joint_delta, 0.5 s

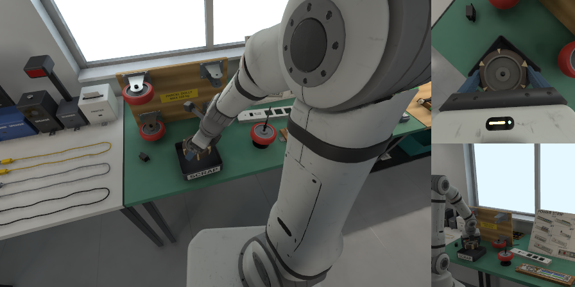R joints -18 8 136 46 24 -83, 428 190 88, 20 37 -91, 88 -48 0, 100. Torso joints 408. Camera -1 146 633, 62 -3 -78, -5 -100 0

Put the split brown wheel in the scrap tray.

R494536510587465415490
